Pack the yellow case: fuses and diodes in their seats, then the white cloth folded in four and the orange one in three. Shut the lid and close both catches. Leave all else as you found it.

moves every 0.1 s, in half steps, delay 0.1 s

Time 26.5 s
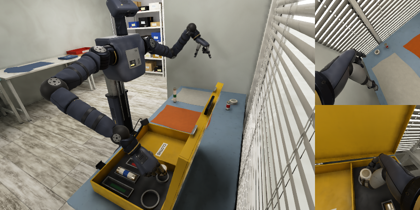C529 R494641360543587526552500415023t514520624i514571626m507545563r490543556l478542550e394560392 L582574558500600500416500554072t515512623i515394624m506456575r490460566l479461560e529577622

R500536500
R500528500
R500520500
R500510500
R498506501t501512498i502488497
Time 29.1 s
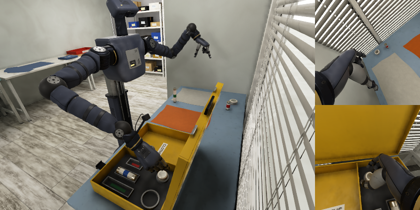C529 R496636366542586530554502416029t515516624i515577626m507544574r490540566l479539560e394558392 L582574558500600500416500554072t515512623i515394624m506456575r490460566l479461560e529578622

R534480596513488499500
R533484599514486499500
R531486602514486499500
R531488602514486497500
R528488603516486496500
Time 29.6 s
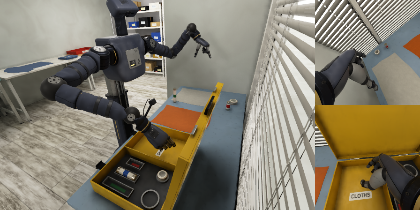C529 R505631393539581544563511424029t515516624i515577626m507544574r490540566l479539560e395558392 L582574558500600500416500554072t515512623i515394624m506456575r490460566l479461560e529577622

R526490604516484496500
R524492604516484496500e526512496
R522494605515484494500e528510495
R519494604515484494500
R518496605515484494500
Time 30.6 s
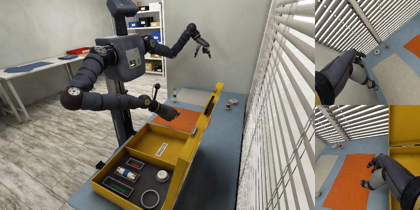C529 R514627450529561574584521450029t515516624i515577626m507544574r490540566l479539560e410570392 L582574558500600500416500554072t515512623i515394624m506456575r490460566l479461560e529577622

R509500606515482490500
R509498606515480490500
R509500606515480488500
R508500607515480488500
R508500607515480488500
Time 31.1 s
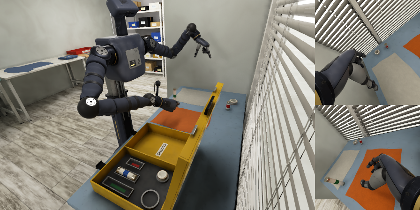C529 R517627479520547586593518469029t515516624i515577626m507544574r490540566l479539560e420584397 L582574558500600500416500554072t515512623i515394624m506456575r490460566l479461560e529577622

R508498607514480486500e539564545
R508498607516480485500e541562549
R508496607516478485500e552546546
R509496604514478486500e560536543
R507496594512480487500e557528542
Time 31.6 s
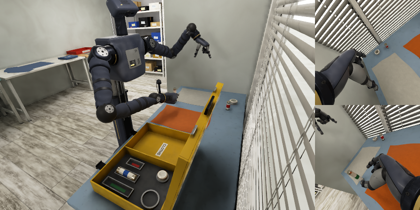C529 R518625508507533594599508490029t515516624i515577626m507544574r490540566l479539560e433598408 L582574558500600500416500554072t515512623i515394624m506456575r490460566l479461560e529577622

R506494581510482487500e555518536
R506494558507486491500
R503498535504492494500
R501498514
hold
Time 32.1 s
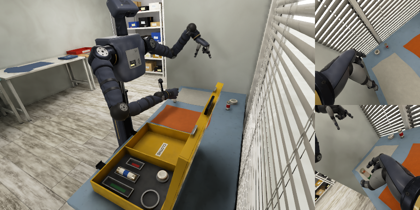C529 R519624525497526596600500503029t515516624i515577626m507544574r490540566l479539560e446602416 L582574558500600500416500554072t515512623i515394624m506456575r490460566l479461560e529577622

hold
hold
R503508501
R507516506
R511528513
R516540519
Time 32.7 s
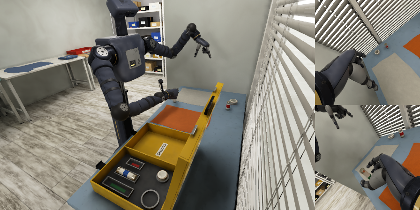C529 R520626525498526596600500502029t515516624i515577626m507544574r490540566l479539560e447603417 L582574558500600500416500554072t515512623i515394624m506456575r490460566l479461560e529578622

R520552524
R522558528
R521552531
R516542530
R509530529500500500500
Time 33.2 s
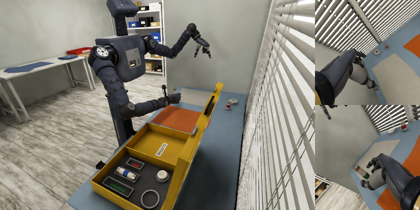C529 R525639532497526597600500503029t515516624i515577626m507544574r490540566l479539560e453607426 L582574558500600500416500554072t515512623i515394624m506456575r490460566l479461560e529578622

R504518526t500503500i500496500
R501508519t500504500i500495500
R500502511t500504500i500495500
R500500504t500504500i500495500
Rt500503500i500495500
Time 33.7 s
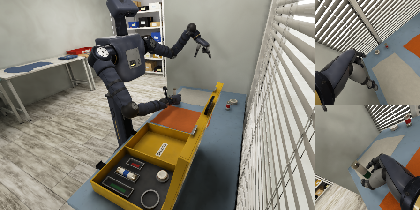C529 R526643538497526597600500503023t515520624i515572626m507544574r490540566l479539560e455610432 L582574558500600500416500554072t515512623i515394624m506456575r490460566l479461560e529577622

R500500500t500503500i500494500
Rt500503500i500494500
Rt500504500i500494500
Rt500504500i500500499
Rt500501500
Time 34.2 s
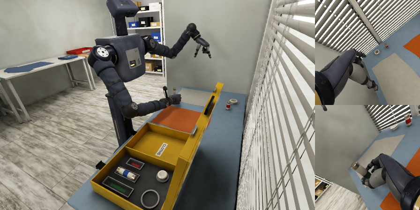C529 R526643538497526597600500503015t515524624i515565626m507544574r490540566l479539560e455610432 L582574558500600500416500554072t515512623i515394624m506456575r490460566l479461560e529578622

Rt500504499i501492498r500500499l500500499
Rt501510498i502485497m500500497r500500497l501500497
Rt501514496i502482495
R499498498t501515496i502485495m500500497r500500497l501501497
R499492498t501516496m500500497r500500497l501500497
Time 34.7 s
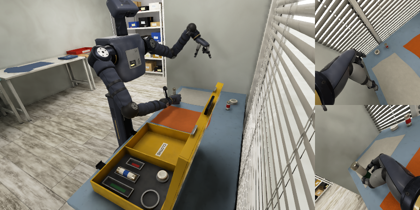C529 R526643538497526597600500503012t515526624i515562625m507544571r490540564l479539557e455610432 L582574558500600500416500554072t515512623i515394624m506456575r490460566l479461560e529578622

R500484496i502485495m500500497l500500498
R502470484497504503500t502516496m500500497r500500497l500500498
R506460467495506509500
R511458442491510514500m500500497r500501497l500501498
R515460417487514520500
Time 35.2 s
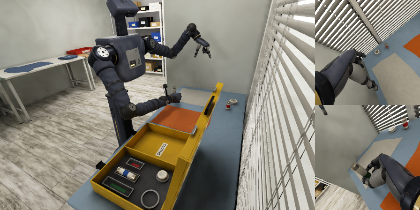C529 R527638535499528596600503500012t514526624i515562625m507544567r490540559l479540554e452609429 L582574558500600500416500554072t515512623i515394624m506456575r490460566l479461560e529578622

R511466401484518524500m500500497r500501498l500501498
R508470396482520526500
R503472393481520527500t503516496m500501498r500501499l500501499e475456443
R497474394480520525500e477448442
R491478394479522523500e476448445
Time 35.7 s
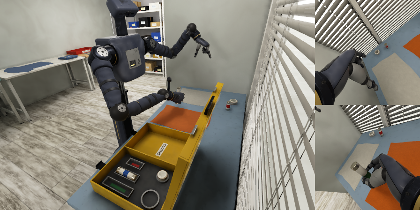C529 R530630509507543590596523482012t515526624i515562625m507545563r490541557l478541551e444602415 L582574558500600500416500554072t515512623i515394624m506456575r490460566l479461560e529578622

R486480394479522523500r499501499e476448449
R482480393478522526500e474448455
R478482395477522524500e473446459
R472486397477522524500
R469488398479522523500
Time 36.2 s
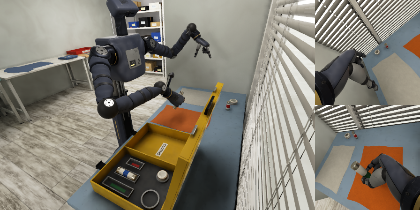C529 R526625480513562577582537457013t515526624i515562625m507545563r490542556l478542551e437588402 L582574558500600500416500554072t515512623i515394624m506456575r490460566l479461560e529577622

R467490399478522521500
R463492401476522522500
R459494402476522522500
R457494401476524522500
R453496402476524522500
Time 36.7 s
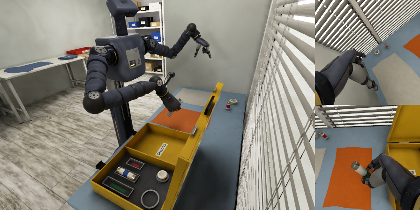C529 R517623452513579560563540433013t516526624i515562625m507545563r490542556l478542551e428576394 L582574558500600500416500554072t515512623i515394624m506456575r490460566l479461560e529578622

R451498403476524522500
R450502406478524520500
R448502406478526520500
R444504408476526520500
R444506408476526520500
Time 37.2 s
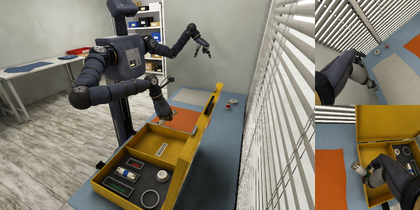C529 R504624426509591539538533414013t516526624i515562625m507545563r490542556l478542551e418568391 L582574558500600500416500554072t515512623i515394624m506456575r490460566l479461560e529578622

R443506411478526520500
R441506411478526520500
R440508412478526520500
R440510412478528520500
R438512415478528520500
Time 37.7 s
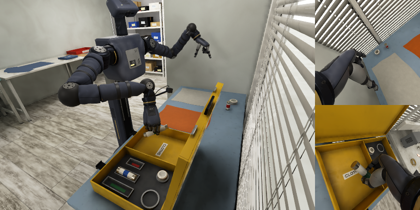C529 R488626401499598518511518402013t516526624i515562625m507545563r490542556l478542551e410564390 L582574558500600500416500554072t515512623i515394624m506456575r490460566l479461560e529578622

R437512415477528518500
R437514417479528517500t500516496r500501500
R436514420479528517500e487492501
R436516420479528519500
R436516420479528517500
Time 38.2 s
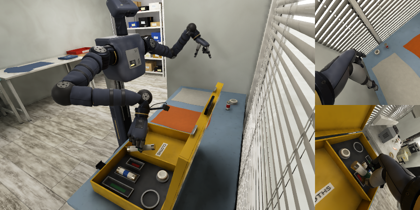C529 R471629378486599501484498401013t516526624i515562625m507545563r490543556l478542551e404563391 L582574558500600500416500554072t515512623i515394624m506456575r490460566l479461560e529577622

R435518422479530519500
R436516424481530516500
R441516431482526516500
R449514443484522515500
R465510460488516509500
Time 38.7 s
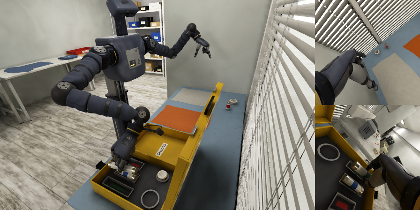C529 R454634357469595490461478411013t516526624i515562625m507545563r490543556l478542551e404564391 L582574558500600500416500554072t515512623i515394624m506456575r490460566l479461560e529578622

R480506476493510505500
R489502489
hold
R500498500498500501500
hold
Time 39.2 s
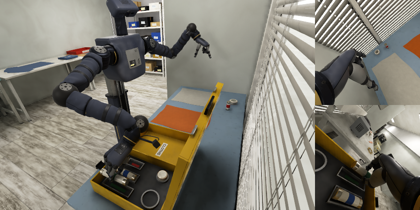C529 R448636350464592487454471416013t516526624i515562625m507545563r490543556l478542551e405565391 L582574558500600500416500554072t515512623i515394624m506456575r490460566l479461560e529578622

R501498502
R495498504501502502500
R490500506503506503500
R485500510506508504500
R484500513507510506500
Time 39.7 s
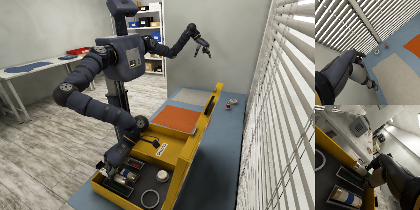C529 R447636351462592488453470417013t516526624i515562625m507545563r490543556l478542551e405565391 L582574558500600500416500554072t515512623i515394624m506456575r490460566l479461560e529577622

R483500511506508504500
R488500507505506502500
R493498503
R498498501501502502500
hold
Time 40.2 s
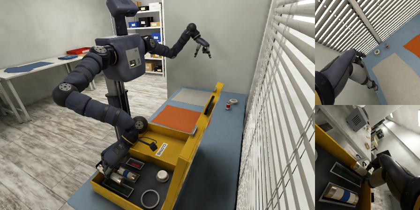C529 R443636353459591495449473418013t516526624i515562625m507545563r490543556l478542551e404565391 L582574558500600500416500554072t515512623i515394624m506456575r490460566l479461560e529577622

R501498502
hold
R500504500
R500512500
R498524501
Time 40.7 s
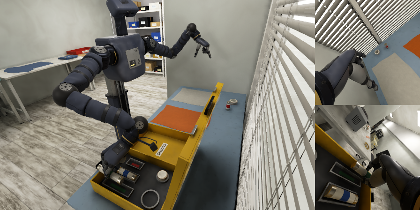C529 R443636353458591495449472419013t516526624i515562625m507545563r490543556l478542551e405565391 L582574558500600500416500554072t515512623i515394624m506456575r490460566l479461560e529577622

R498532501
R500536500
R501534502
R501526502
R500518500
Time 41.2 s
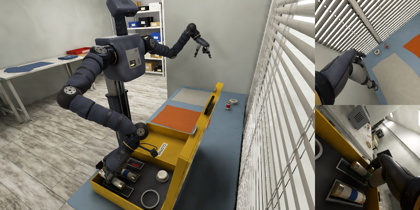C529 R443644353458591495449472419013t516526624i515562625m507545563r490543556l478542551e407569392 L582574558500600500416500554072t515512623i515394624m506456575r490460566l479461560e529577622

R500512500
R500508500t500512497i502489497
Rt500504499i500496499
Rt501499500i500501500
R498504501t501497500i500501499
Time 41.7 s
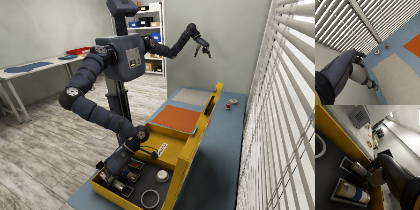C529 R443647353458591495449472419013t515526624i515563625m507545563r490543556l478542551e408570392 L582574558500600500416500554072t515512623i515394624m506456575r490460566l479461560e529577622

Rt501495500i500502499
hold
Rt501495501
Rt501494501
Rt501493501
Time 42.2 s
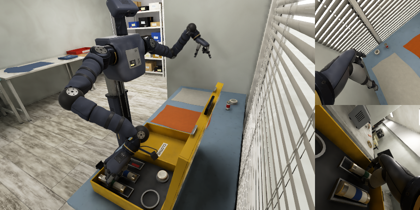C529 R443647353458591495449472419016t515525623i515566625m507545563r490543556l478542551e408570392 L582574558500600500416500554072t515512623i515394624m506456575r490460566l479461560e529578622

Rt501492501
hold
Rt500499502i500498501m499498511r500497510l501497508
R501502502t500502501
Rt500503501i500496501
R498502501t500505500i501494500l500500502
Rt500505500i500498499
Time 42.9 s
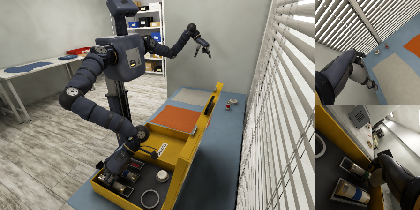C529 R443647353458591495449472419012t515527624i515565626m506543573r490540566l479539559e408570392 L582574558500600500416500554072t515512623i515394624m506456575r490460566l479461560e529578622

Rt500501500i500496499
Rt501507498i501490497r500500499l500500499
Ri502489498m500500497r500500497l501501498
Rt501508498
R500500500m500500497r500500497l501501498
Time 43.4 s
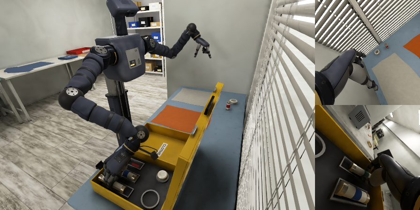C529 R443647353458591495449472419010t515528624i516563626m506543572r490540564l479539558e408570392 L582574558500600500416500554072t515512623i515394624m506456575r490460566l479461560e529577622

R502498499m500500498r500501498l500500498
R504494499m500500498r500501498l500500498
R506490498501498497500
R509488494499494492500
R512488493499492487500t501509498
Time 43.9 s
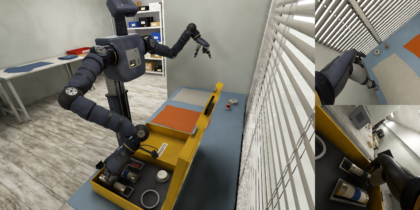C529 R444646353459591495449473418005t515531624i516558625m506544569r490541561l479540555e408570392 L582574558500600500416500554072t515512623i515394624m506456575r490460566l479461560e529577622

R512492491499490486500
R512496491499490486500i500497499
R509498494500494489500t500502500i500496499m500500499r500500499
R505498496500496494500t499497502i499502502m500500505r500499505l500499504
Rt499499502i499502502
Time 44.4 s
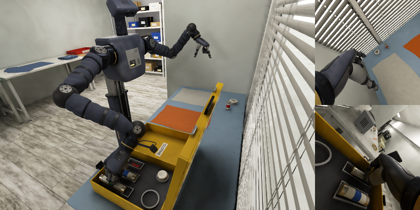C529 R447644351470595492453478415000t516538623i517551624m506543569r490541561l479540555e403567392 L582574558500600500416500554072t515512623i515394624m506456575r490460566l479461560e529577622

Rt500501501i500499501
Rt500500501i500499500
R498498501t500490500i499513500
R495496504t500485500i499519500
R491494506i499516500
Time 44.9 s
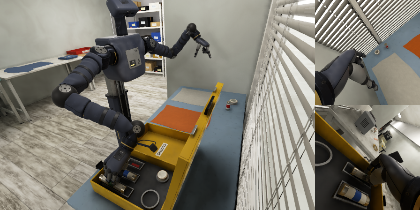C529 R447644351471595491453478414005t515532625i516559626m506544574r490540566l478539559e403567392 L582574558500600500416500554072t515512623i515394624m506456575r490460566l479461560e529577622

R487492510
R483488511
R482488514
R481492512
R479498513499500503500
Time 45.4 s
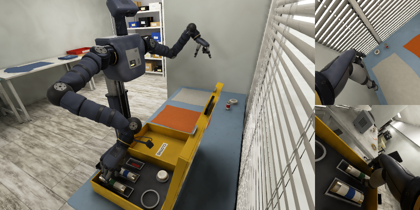C529 R443641354471595491453478414020t515522624i515571626m506544574r490540566l478539559e399565392 L582574558500600500416500554072t515512623i515394624m506456575r490460566l479461560e529577622

R477502513500500504500
R475506514500502506500
R475508512498502507500
R475510512
R480512510500500504500
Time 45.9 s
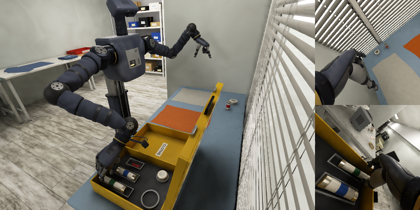C529 R437643357467594490454475415020t515522624i515571626m506544574r490540566l478539559e395564393 L582574558500600500416500554072t515512623i515394624m506456575r490460566l479461560e529577622

R486514508
R493516503
R494518500
R497514499
R498510501
